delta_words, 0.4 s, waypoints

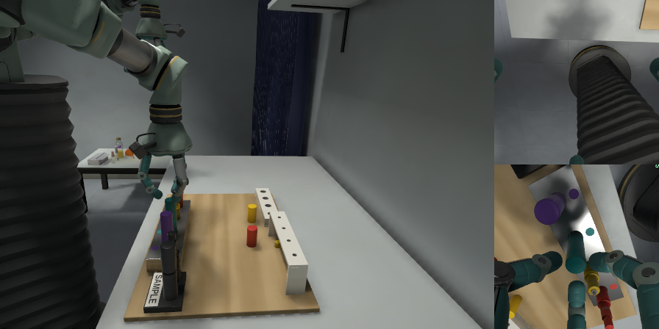R -151 265 568, 0 100 0, -66 -1 75, 28, tips 0 -24 146, 19 11 146, -17 10 146. L -301 39 1011, 0 100 0, 61 0 -79, 142, tips 0 82 147, 71 -41 147, -71 -41 147. Base. Camera 400, 1 33 94, 100 -4 0

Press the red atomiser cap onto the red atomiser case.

R right 46 up 8 away 1 cw 2 open 7t500499500i503501500m495503500 L right 0 tipaway 0 B500500500
